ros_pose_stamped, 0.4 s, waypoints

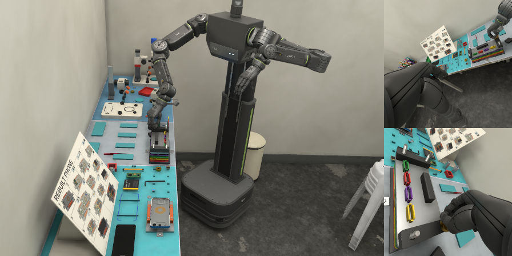R 590 -60 102, 1 1 -100, 100 -2 1, 0, tips 22 42 98, 19 48 104, 6 53 105, -9 36 47, -18 35 42. L 388 324 386, 0 0 -100, -97 26 0, 81, tips 13 10 103, 18 -89 104, 3 -90 105, -11 -90 102, -24 -88 86. Base. Camera 1742 1116 1016, -68 -55 -48, -66 75 7
right_pose: {position: {x: 0.5904, y: -0.0600, z: 0.1015}, orientation: {x: -0.715, y: -0.699, z: -0.006, w: 0.001}}
right_gripper: {position: 0.0000}
right_thumb: {thumb_x: 0.0223, thumb_y: 0.0424, thumb_z: 0.0979}
right_index: {index_x: 0.0187, index_y: 0.0479, index_z: 0.1035}
right_middle: {middle_x: 0.0056, middle_y: 0.0529, middle_z: 0.1049}
right_ring: {ring_x: -0.0088, ring_y: 0.0360, ring_z: 0.0467}
right_little: {little_x: -0.0182, little_y: 0.0349, little_z: 0.0423}
left_pose: {position: {x: 0.3883, y: 0.3238, z: 0.3861}, orientation: {x: 0.610, y: -0.792, z: -0.001, w: 0.001}}
left_gripper: {position: 0.0806}
left_thumb: {thumb_x: 0.0126, thumb_y: 0.0103, thumb_z: 0.1033}
left_index: {index_x: 0.0177, index_y: -0.0891, index_z: 0.1042}
left_middle: {middle_x: 0.0033, middle_y: -0.0896, middle_z: 0.1052}
left_ring: {ring_x: -0.0105, ring_y: -0.0901, ring_z: 0.1021}
left_little: {little_x: -0.0236, little_y: -0.0879, little_z: 0.0857}
base: {forward: 0.0000, left: 0.0000, turn_left: 0.000}

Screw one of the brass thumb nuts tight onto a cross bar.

right_pose: {position: {x: 0.5890, y: -0.0600, z: 0.1023}, orientation: {x: -0.715, y: -0.699, z: -0.005, w: 0.001}}
right_thumb: {thumb_x: 0.0159, thumb_y: 0.0525, thumb_z: 0.0936}
right_index: {index_x: 0.0176, index_y: 0.0368, index_z: 0.0999}
right_middle: {middle_x: 0.0041, middle_y: 0.0377, middle_z: 0.0981}
right_ring: {ring_x: -0.0090, ring_y: 0.0362, ring_z: 0.0464}
right_little: {little_x: -0.0179, little_y: 0.0349, little_z: 0.0423}
left_pose: {position: {x: 0.3868, y: 0.3235, z: 0.3866}, orientation: {x: 0.610, y: -0.792, z: -0.001, w: 0.001}}
base: {forward: -0.0002, left: 0.0000, turn_left: 0.000}
